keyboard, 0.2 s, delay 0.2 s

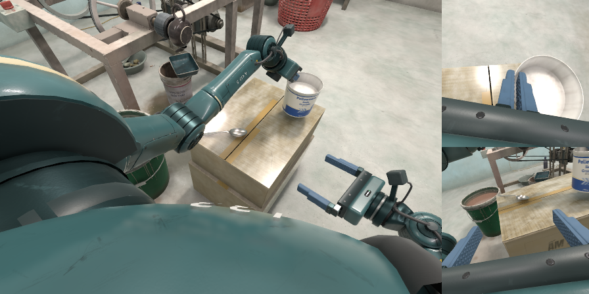R 232 459 266, -66 21 72, 73 0 68, 110. L 239 431 618, 65 65 39, 54 -5 -84, 5. Camera 961, 0 80 60, 100 0 0

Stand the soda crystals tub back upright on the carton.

L> d2 f12 w8 x5
